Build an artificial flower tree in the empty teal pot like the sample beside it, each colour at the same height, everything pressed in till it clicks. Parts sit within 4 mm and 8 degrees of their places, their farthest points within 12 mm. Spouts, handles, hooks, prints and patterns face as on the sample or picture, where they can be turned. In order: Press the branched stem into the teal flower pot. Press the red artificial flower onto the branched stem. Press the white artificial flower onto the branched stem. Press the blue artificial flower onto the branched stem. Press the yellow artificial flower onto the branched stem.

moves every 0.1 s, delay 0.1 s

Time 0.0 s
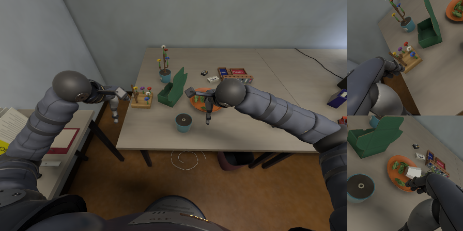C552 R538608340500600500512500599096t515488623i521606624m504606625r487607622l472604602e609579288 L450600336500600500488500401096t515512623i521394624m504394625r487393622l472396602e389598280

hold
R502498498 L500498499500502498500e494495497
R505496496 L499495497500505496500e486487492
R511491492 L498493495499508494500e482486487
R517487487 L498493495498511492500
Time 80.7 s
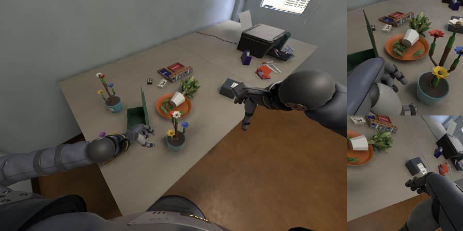C552 R561590322500600500512500599096t515488623i521606624m504606625r487607622l472604602e629569268 L479630318560580504507500400025t515481624i515426626m507456574r490460566l479461559e375587266

hold
hold
hold
hold
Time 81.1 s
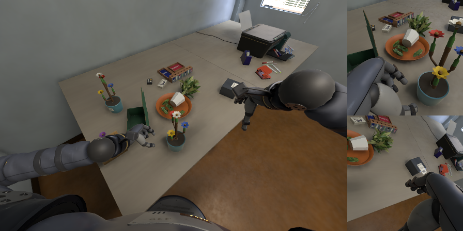C552 R561590322500600500512500599096t515488623i521606624m504606625r487607622l472604602e629569268 L479630318560580504507500400025t515481624i515426626m507456574r490460566l479461560e375587266

hold
hold
hold
hold
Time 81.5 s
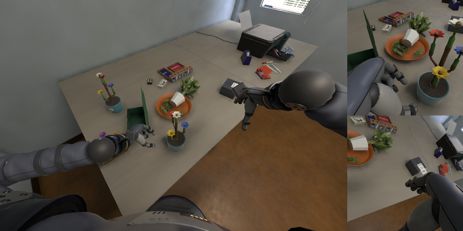C552 R561590322500600500512500599096t515488623i521606624m504606625r487607622l472604602e629569268 L479630318560580504507500400025t515481624i515426626m507456574r490460566l479461560e375587266

done
